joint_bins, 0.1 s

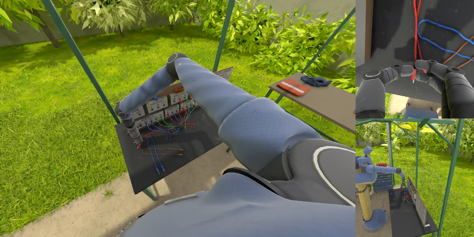R joints 87 5 -126 84 -54 1 -30, 733 72 41, -1 0 -100, -94 -33 1, 2, tips 0 -14 158, 15 9 160, -15 12 161. Torso joints 921. Base. Head -23 49. Camera 131 -33 913, 60 -26 -76, -40 -92 0

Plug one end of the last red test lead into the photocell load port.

132 132 132 136 124 127 137 1 128 128 128 128 128 128 128 128 128 128 128 128 128 128 128
